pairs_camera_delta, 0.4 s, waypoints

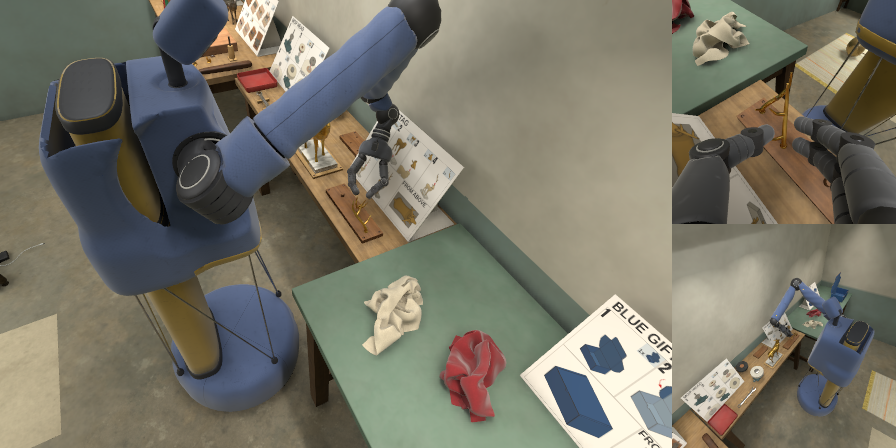R 91 -111 1332, -30 95 5, -93 -31 20, 24, tips 0 -24 176, 15 22 178, -15 22 178. Base. Camera 1773, 2 -69 -72

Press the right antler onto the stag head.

position x=-2 y=+4 z=+1 rotation rx=+0.1 ry=-0.1 rz=-0.1 grip=-1 thumb thumb_x=+0 thumb_y=+0 thumb_z=+0 index index_x=+0 index_y=+0 index_z=+0 middle middle_x=+0 middle_y=+0 middle_z=+0 | base forward=+0 left=+0 turn_left=+0.0
